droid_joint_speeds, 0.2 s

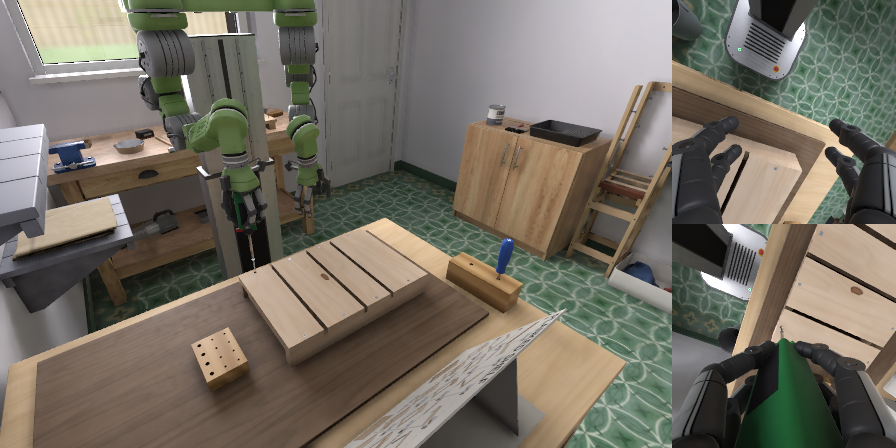R joints -7 -49 94 68 56 -143 38, 403 -163 251, 4 -1 -100, 91 41 3, 18, tips 20 -16 144, 18 18 146, -18 16 145, -18 -17 145. L joints -29 -55 75 83 53 -147 21, 289 112 171, -8 16 -98, -41 90 18, 101, tips 18 58 146, 18 -59 147, -18 -58 147, -18 58 147. Torso joints 836. Base. Camera 1170 -408 700, -71 48 -52, 57 82 -1

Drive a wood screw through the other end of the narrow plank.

[0.00, 0.00, -0.02, 0.01, -0.01, 0.02, -0.01, 0.97, 0.000, 0.000, 0.000, 0.000, 0.000, 0.000, 0.000, 0.000, 0.000, 0.000, 0.000, 0.000, 0.00, 0.00, 0.00, 0.00, 0.00, 0.00, 0.00, 0.20, 0.000, 0.000, 0.000, 0.000, 0.000, 0.000, 0.000, 0.000, 0.000, 0.000, 0.000, 0.000, 0.000, 0.000, 0.000, 0.00]
